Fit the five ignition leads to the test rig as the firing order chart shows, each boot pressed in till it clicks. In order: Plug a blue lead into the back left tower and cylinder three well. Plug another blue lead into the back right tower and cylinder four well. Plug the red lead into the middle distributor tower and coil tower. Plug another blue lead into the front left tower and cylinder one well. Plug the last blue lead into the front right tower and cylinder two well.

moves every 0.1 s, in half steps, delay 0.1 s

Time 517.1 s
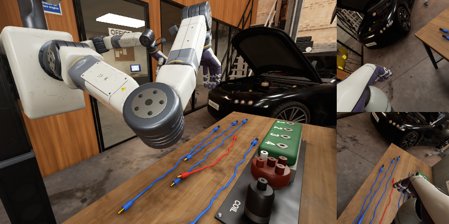C517 R528519398483598505569508572096t515488623i521606624m504606625r487607622l472604602e496521318 L493514498500600500434500425096t515512623i521394624m504394625r487393622l472396602e397469507

R476518557500502506500e522508537
R476516557500502506500e523504539
R472514560498500506500e525498535
R473514558498500506500e524494537
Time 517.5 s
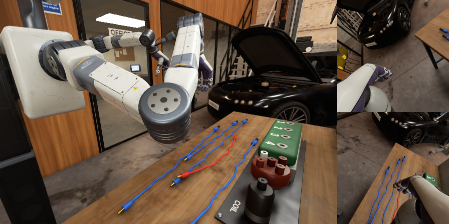C517 R524523409479598505569512571096t515488623i521606624m504606625r487607622l472604602e500522325 L493514498500600500434500425096t515512623i521394624m504394625r487393622l472396602e397468507

R471512557497502503500e525490535
R469512557497502501500e524490537
R469510552496502500500e524486537
R468508550496502500500e523480539
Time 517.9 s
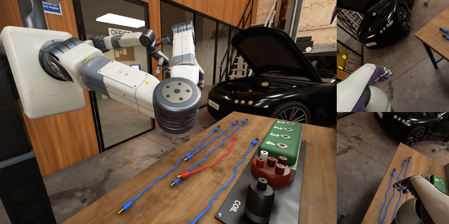C517 R517525421476597502570515570096t515488623i521606624m504606625r487607622l472604602e505520333 L493514498500600500434500425096t515512623i521394624m504394625r487393622l472396602e397469507

R469508546494502498500e522478532
R470508544495502496500e521472534
R472508538493504495500e521466530
R474506533494504493500e518466531
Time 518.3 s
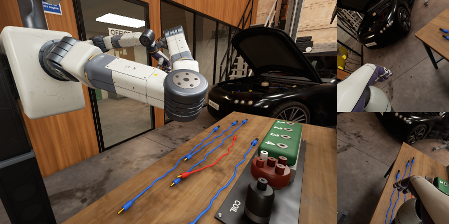C517 R511527431478597499571517569096t515488623i521606624m504606625r487607622l472604602e510515341 L493514498500600500434500425096t515512623i521394624m504394625r487393622l472396602e397468507

R478508528494504493500e516464525
R480508522495506492500e513464527
R484508519493508491500e513462527
R487506516493506491500e512460520
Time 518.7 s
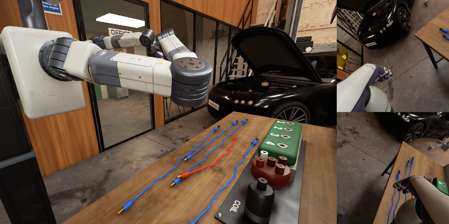C517 R507529437483598495574517565096t515488623i521606624m504606625r487607622l472604602e513508347 L493514499500600500434500425096t515512623i521394624m504394625r487393622l472396602e397469507

R493506512494508489500e509454514
R495506507494508489500e508458514
R497506503495508490500e505464515
R500506500495508490500e504460512
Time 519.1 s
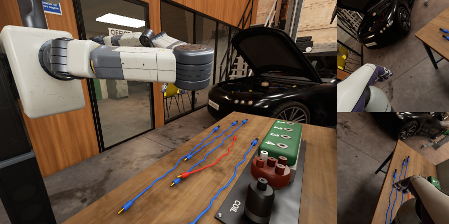C517 R505530439490599491579514560096t515488623i521606624m504606625r487607622l472604602e515499351 L493514499500600500434500425096t515512623i521394624m504394625r487393622l472396602e397468507

R504504500496510488500e501460509 Le500496500
R506502496496510488500e501462509
R507504494495510490500e500464504
R509504493497508490500e498466499
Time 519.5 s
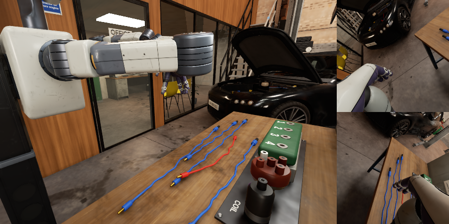C517 R506531439497599488583509555096t515488623i521606624m504606625r487607622l472604602e516492353 L493514498500600500434500425096t515512623i521394624m504394625r487393622l472396602e397468507

R510504491497508490500e497472501
R510498491497508490500e498470499
R510500491497508492500e498472499
R509500493498506493500e497480501
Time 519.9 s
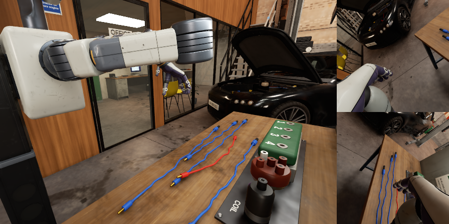C517 R508532437503599486587504549096t515488623i521606624m504606625r487607622l472604602e516485353 L493513499500600500434500425096t515512623i521394624m504394625r487393622l472396602e397468507

R509500493498506495500e498484499
R507500494500506496500e498486499
R505500493500504496500e497490501
R503498497e498490499
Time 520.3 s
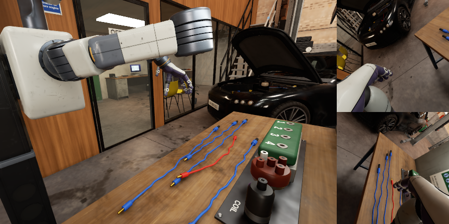C517 R510532435506599485589501545096t515488623i521606624m504606625r487607622l472604602e515482353 L493514498500600500434500425096t515512623i521394624m504394625r487393622l472396602e397469507

R503500499
hold
hold
hold
L502504494496502499500
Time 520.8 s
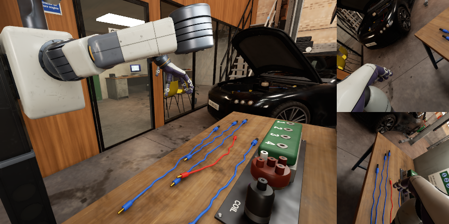C517 R510532435508599485589500545096t515488623i521606624m504606625r487607622l472604602e515480353 L493514498500600500434500425096t515512623i521394624m504394625r487393622l472396602e397468507

L505510483488504497500
L509518467481506495500
L512524453471510491500
L515528439461512489500e497534514
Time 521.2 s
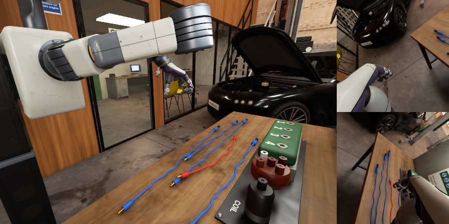C517 R510532435508599485589500545096t515488623i521606624m504606625r487607622l472604602e515480353 L494515495502600493432496427096t515512623i521394624m504394625r487393622l472396602e397471508

L516524427454512486500e492538516
L515518413445512483500e493552519
L514508404435512479500e489564522
L513492402426510475500e485570522
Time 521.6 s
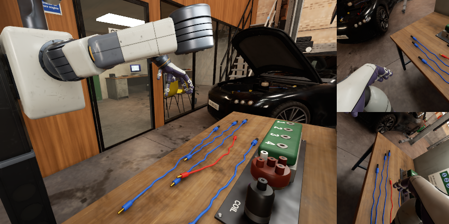C517 R510532435508599485589500545096t515488623i521606624m504606625r487607622l472604602e515480353 L497520479509592462425481437096t515512623i521394624m504394625r487393622l472396602e396479511

L509472407420506473500e481576521
L505450416410502471500e477580519
L503428437404496471500e473588515
L499410465398490471500e467594513
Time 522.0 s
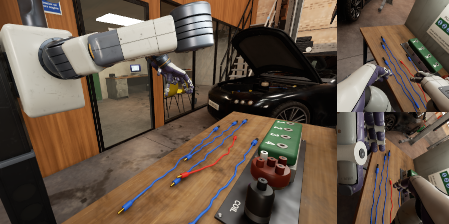C517 R510532435508599485589500545096t515488623i521606624m504606625r487607622l472604602e515480353 L500514458520555419417466456096t515512623i521394624m504394625r487393622l472396602e392493515

R500498500500502500500 L495392502392482473500e462592509
L491388544387476477500e459588506
L494386586379470485500e461578502
L497394623371468495500e463556503
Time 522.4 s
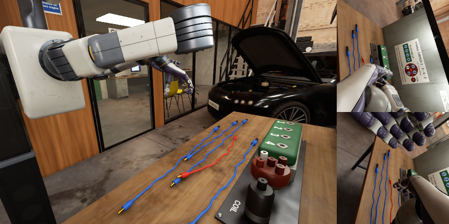C517 R510532435507599485590500544096t515488623i521606624m504606625r487607622l472604602e515480353 L500490456535482408413456476096t515512623i521394624m504394625r487393622l472396602e385511517

L498412654364470503500e467540502
L498438675360472507500
R500500500 L496468692356472510500
L491500694356474510500
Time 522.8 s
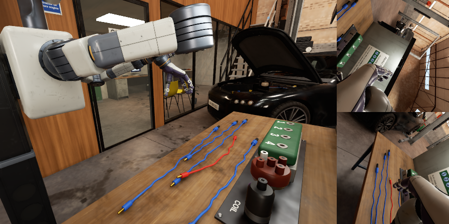C517 R510532435507599485590500544096t515488623i521606624m504606625r487607622l472604602e515480353 L500469487550420467416446505096t515512623i521394624m504394625r487393622l472396602e378520518

L486532685362476508500e482500508
L477558674362474506500e484494509
L467576655366472503500e483488511
L459590632369470500500e483484511
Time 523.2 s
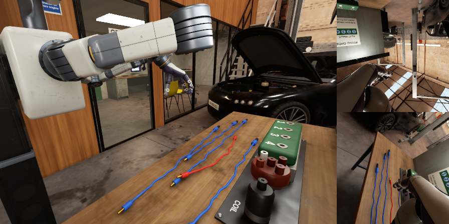C517 R510532435507599485590500544096t515488623i521606624m504606625r487607622l472604602e515481353 L497475529552435555415463537096t515512623i521394624m504394625r487393622l472396602e374520519

L451600610374468498500e481486510
L443604585383466497500e481486510
L432606570387462499500e477490510
L427598555396460498500e475492509
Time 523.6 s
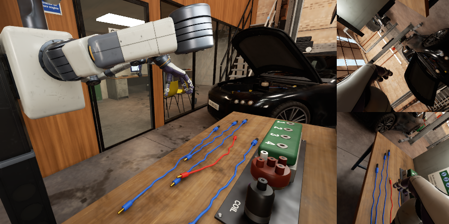C517 R510532435507599485590500544096t515488623i521606624m504606625r487607622l472604602e515480353 L486497554535507594406499535096t515512623i521394624m504394625r487393622l472396602e370518521

L421588542403458496500e473492509
L422578530411456497500e474494507
L424564518419458498500e474492507
L432552508430460498500e474492507
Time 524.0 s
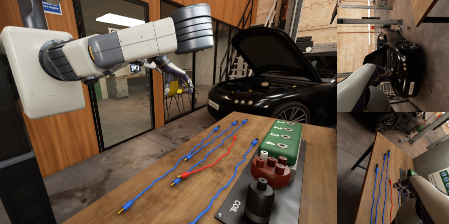C517 R510532435507599485590500544096t515488623i521606624m504606625r487607622l472604602e515480353 L470518562510567573401515500096t515512623i521394624m504394625r487393622l472396602e364516523

L437540501440464500500e476494506
L446532496448468501500e481498503
L455524495457474500500e483494504
L466518493465478501500e486494503
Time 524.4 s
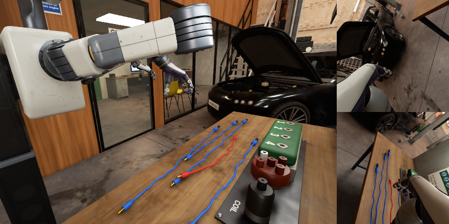C517 R510532435507599485590500544096t515488623i521606624m504606625r487607622l472604602e515480353 L456529561496593537405508469096t515512623i521394624m504394625r487393622l472396602e359515524

L472510494474484501500
L483506495483490500500
L491504496491494501500
L498502499
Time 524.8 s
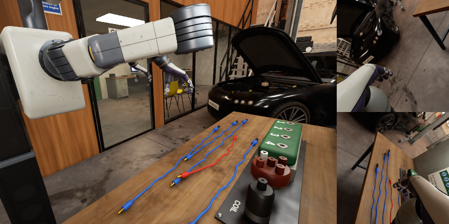C517 R510532435507599485590500544096t515488623i521606624m504606625r487607622l472604602e515480353 L450532559493598517410501457096t515512623i521394624m504394625r487393622l472396602e357515525

hold
hold
hold
hold
Li499500500m500513500r500505501
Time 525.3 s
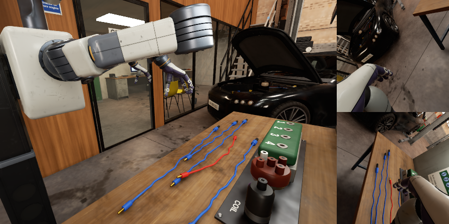C517 R510532435507599485590500544096t515488623i521606624m504606625r487607622l472604602e515480353 L449532559492598516411500455096t515512623i521394624m504394625r487393622l472396602e357515525

Li497500500m500539491r500528499l501515506
Li495500500m501556468r501560477l505546502
Li495500500m502544454r502557452l507562477
Lm502520462r505531449l506545454
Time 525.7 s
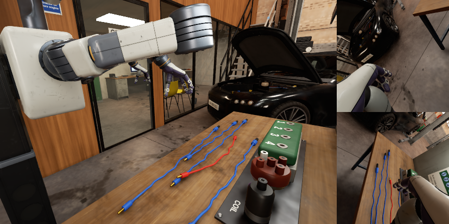C517 R510532435507599485590500544096t515488623i521606624m504606625r487607622l472604602e515480353 L450532559492598516410500455077t515512623i517395624m505446603r486444609l473431608e357515525

Lm501505481r502506470l504516459
Lr500500490l501501482
hold
Lm500500499r500500499l501500498
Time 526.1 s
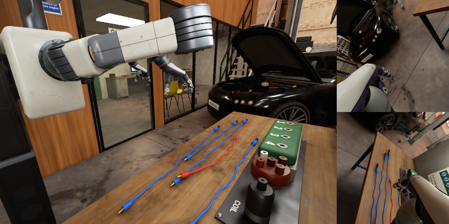C517 R510532435507599485590500544096t515488623i521606624m504606625r487607622l472604602e515480353 L450532559492598516410500455072t515512623i515395624m506457575r490460567l479462563e357515525

Ri499500500m500495500r500499500
Ri497500500m500471496r500482501l500495503
Ri495500500m501447477r501452490l503467506
Rm502449460r502439461l507440489 Ll500499499
Ri497500500m502471457r502458450l507444459
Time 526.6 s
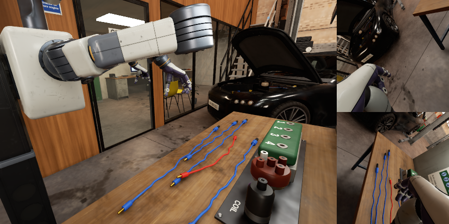C517 R510532435507599485590500544080t515488623i517605624m505561611r488568617l474580609e515480353 L449532559492598516410500455072t515512623i515395624m506457574r490460567l479462561e357515525

Rm501491473r501485460l502473455
Rm500499490l501497471
Rm500499497l500502492
Rr501500498l500501497
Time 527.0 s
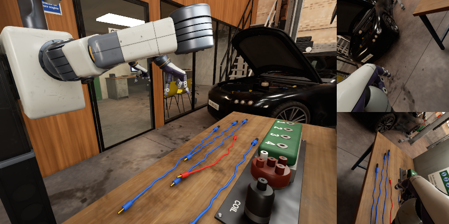C517 R510532435507599485590500544072t515488623i515605624m506544576r489540568l478539562e515480353 L449532559492598516410500455072t515512623i515395624m506457574r490460567l479461560e357515525

Rr501500498l500500498 B501500498
B502500492
Rr500500499 B505500483
B507500474
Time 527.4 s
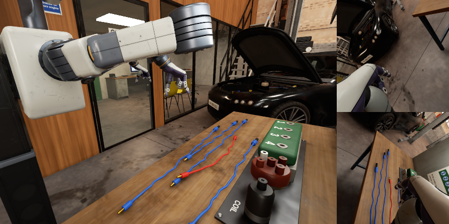C517 R511532433507599484590500543072t515488623i515605624m506543575r490540566l478539560e515480352 L452532559492598516410500457072t515512623i515395624m506457574r490460567l479461560e358515525

B510500466
B512501457
B515501449
B517501443
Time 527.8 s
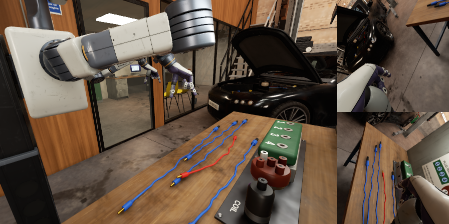C517 R518532422505599484595500533072t515488623i515605624m506543575r490540566l478539560e513480342 L473532553494598517406500467072t515512623i515395624m506457574r490460567l479461560e373515529

B519503437
B521505431
B523505427
B524507423
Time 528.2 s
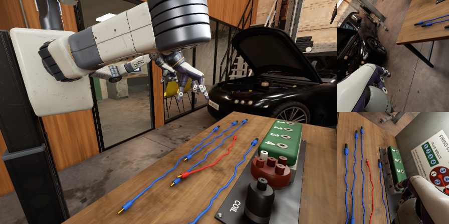C517 R526532402502599483599500514072t515488623i515605624m506543575r490540566l478539560e506480325 L506532539497598517401500485072t515512623i515395624m506457574r490460567l479461560e403515535

B525509418
B525510417
B525512415
B525515414
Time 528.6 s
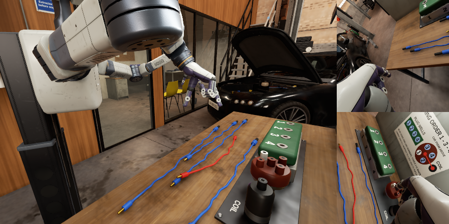C517 R529532378498599483600500491072t515488623i515605624m506543575r490540566l478539560e492480308 L543532516501598518400500509072t515512623i515395624m506457574r490460567l479461560e441515535

B524516415
B523517415
B520517418
B518518421
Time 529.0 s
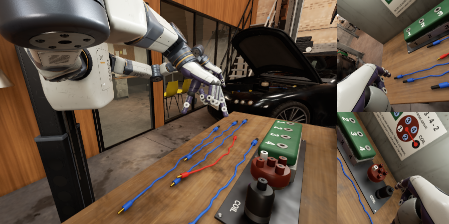C517 R525532355494599484594500466072t515488623i515605624m506543575r490540566l478539560e472480296 L572532485505598517406500533072t515512623i515395624m506457574r490460567l479461560e478515529

B516517425
L497498501 B514517431
B511516436
B509514442
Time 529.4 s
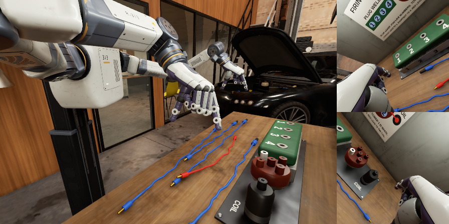C517 R514532337491599486585500447072t515488623i515605624m506543575r490540566l478539560e450480291 L588532455509598515415500553072t515512623i515395624m506457574r490460567l479461560e507515517

B508513449
B506511456
B505509464
B503507472
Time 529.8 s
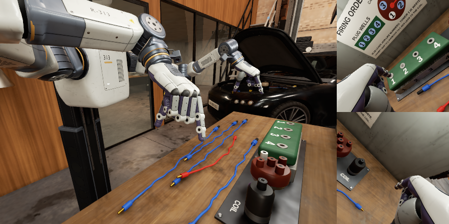C517 R504532328489599487576500435072t515488623i515605624m506543575r490540566l478539560e433480291 L594532433511598514423500564072t515512623i515395624m506457574r490460567l479461560e524515505

B502505481
B501503490
hold
hold
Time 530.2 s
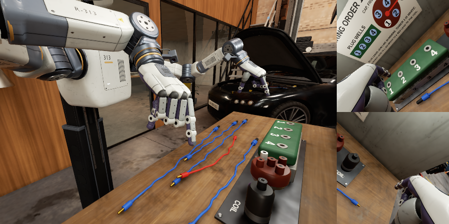C517 R500532325488599488573500432072t515488623i515605624m506543575r490540566l478539560e426480292 L595532426512598513427500568072t515512623i515395624m506457574r490460567l479461560e530515500

hold
hold
hold
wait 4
R503510499497500501500t500505501i500491501 L501510498503500499500t500495502i500510502
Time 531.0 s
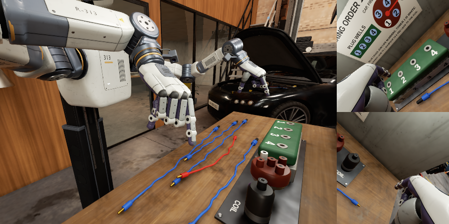C517 R501532325488599488573500432072t515488623i515605624m506543575r490540566l478539560e426480292 L595532426512598513426500568072t515512623i515395624m506457574r490460567l479461560e530515500

R504520500496500505500t500512501i500484501 L503520499504500495500t500488502i500518502
R509532499493500508500t500514501i500485501 L505532498507500492500t500488501
R511540500490500509500t500513500i500487500 L507540498510500491500t500488500i500511500
R511550498487500510500t500512500i500487500 L506550496513500490500t500491500i500510500
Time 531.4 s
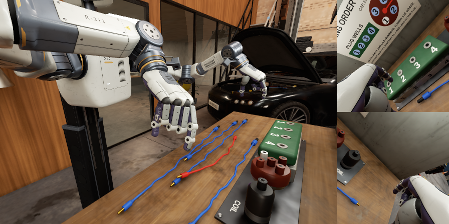C517 R502536325485597484573500432050t515501624i515589625m506543575r490540566l478539560e429481292 L596536426516597517426500568051t515500625i515412626m506457574r490460567l479461560e530516500

R513558499487500512500t500513500i500488500 L506558496513498488500t500489500i500511500
R516560498487500512500t500512500i500488500 L508560497513498488500t500489500i500511500
R515562500487500512500t500511500i500495500e552512516 L508560497513500488500t500491500i500511500
R513562499487500512500t500509500i500495500 L508564497514500486500t500491500i500506500
